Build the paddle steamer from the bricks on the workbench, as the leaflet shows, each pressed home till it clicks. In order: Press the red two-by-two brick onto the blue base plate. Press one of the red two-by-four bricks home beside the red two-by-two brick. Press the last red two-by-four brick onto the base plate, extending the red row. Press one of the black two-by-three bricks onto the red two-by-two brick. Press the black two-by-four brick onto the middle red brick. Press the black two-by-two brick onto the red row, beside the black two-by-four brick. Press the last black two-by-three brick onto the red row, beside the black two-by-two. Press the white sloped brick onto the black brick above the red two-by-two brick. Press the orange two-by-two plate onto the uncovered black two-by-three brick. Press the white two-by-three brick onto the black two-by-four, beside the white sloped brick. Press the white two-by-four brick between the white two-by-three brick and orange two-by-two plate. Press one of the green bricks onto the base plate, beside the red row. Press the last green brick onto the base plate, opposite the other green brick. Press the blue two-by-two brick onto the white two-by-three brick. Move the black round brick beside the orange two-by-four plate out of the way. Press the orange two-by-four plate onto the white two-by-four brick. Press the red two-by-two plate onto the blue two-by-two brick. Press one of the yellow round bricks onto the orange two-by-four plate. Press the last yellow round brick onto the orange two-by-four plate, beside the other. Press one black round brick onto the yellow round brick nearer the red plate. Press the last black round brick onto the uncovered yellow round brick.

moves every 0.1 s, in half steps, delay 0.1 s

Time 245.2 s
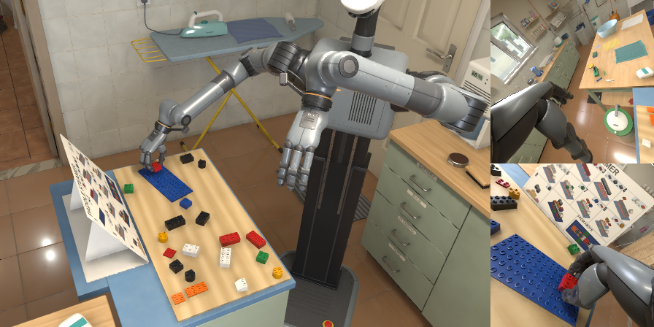C538 R430783604502600500425502433026t517524624i525566625m506566624r487542557e520700658 L538662455500600500534500594096t517513622i529394623m506393625r482393621e633638483

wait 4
Rm500485494r500501499
hold
hold
R498504502498500500500
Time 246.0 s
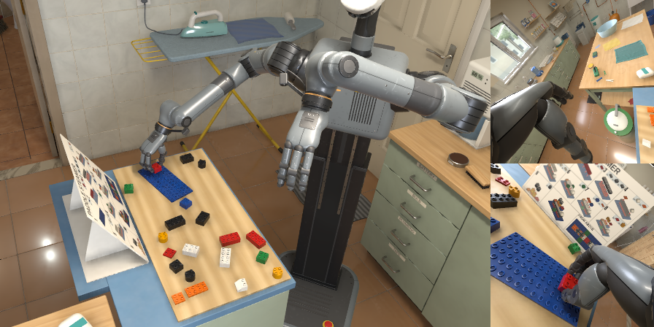C538 R430784604501600501425501433026t517525623i525566625m506567624r486543556e520701658 L538662455500600500534500594096t517513622i529394623m506393625r482393621e633638483

R495506507494500499500
R493506508494500499500
R495506505
R498506502498500500500
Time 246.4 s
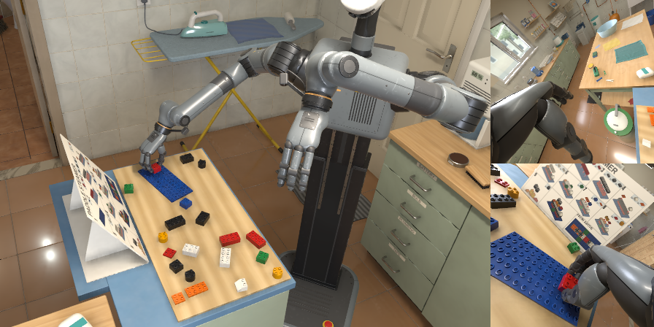C538 R429785605501600498425499433026t517525623i525566625m506567624r486543556e519700658 L538662455500600500534500594096t517513622i529394623m506393625r482393621e633638483

R500506500
R500504500
R500504500
R500506500
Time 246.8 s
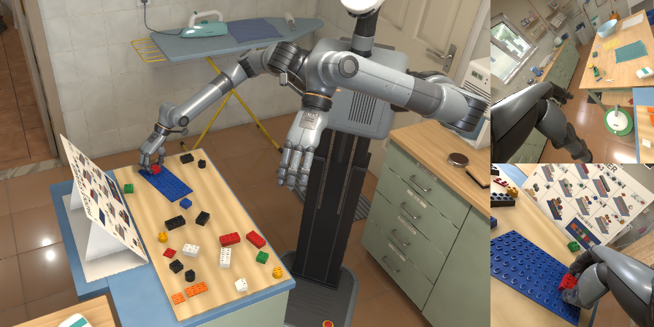C538 R429786605501600497425499433026t517525623i525566625m506567624r486543556e519701657 L538662455500600500534500594096t517513622i529394623m506393625r482393621e633638483

R500508500
R500510500
R500516500
R500520502
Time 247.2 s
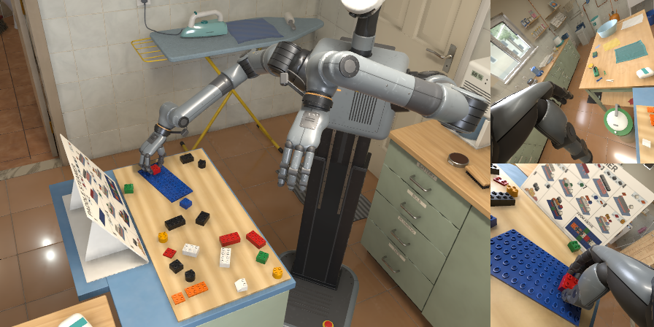C538 R429787605501600497425498433025t517524623i525566625m506566624r486543556e519701657 L538662455500600500534500594096t517513622i529394623m506393625r482393621e633638483

R500522502
hold
hold
hold
